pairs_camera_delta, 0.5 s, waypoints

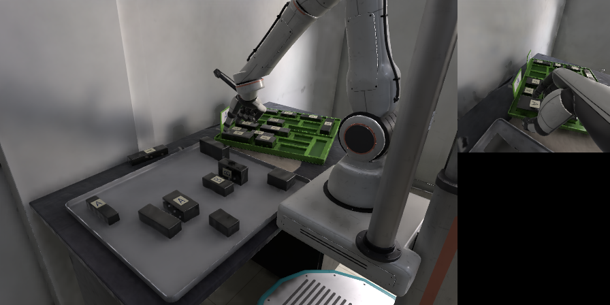R 16 -113 1237, -39 67 63, 53 -40 75, 39, tips 21 24 177, 21 108 178, 9 62 96, -14 58 85, -31 57 76. Camera 573, 0 -89 -46

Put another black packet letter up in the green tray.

position x=-65 y=+41 z=-77 rotation rx=+1.1 ry=+8.9 rz=+6.8 grip=-1 thumb thumb_x=+1 thumb_y=+1 thumb_z=+0 index index_x=+0 index_y=+0 index_z=+0 middle middle_x=+0 middle_y=+0 middle_z=+9 ring ring_x=+0 ring_y=+0 ring_z=+7 little little_x=+1 little_y=-1 little_z=+7
